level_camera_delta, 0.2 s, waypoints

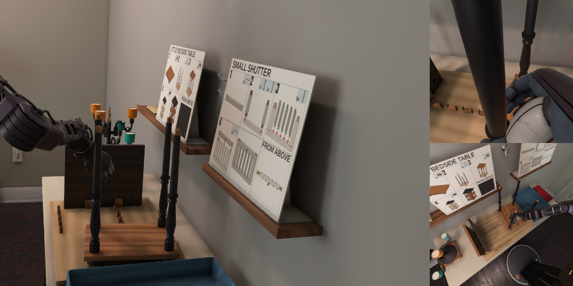R -333 458 1436, -29 77 57, 96 21 21, 41, tips 13 13 104, 18 67 105, 3 68 105, -11 68 102, -24 70 92. Base. Camera 707, 2 23 97, 100 -9 0

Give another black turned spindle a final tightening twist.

R500518500500500500501t500499500i500500500m500498500r500499500l500499500 B500500500
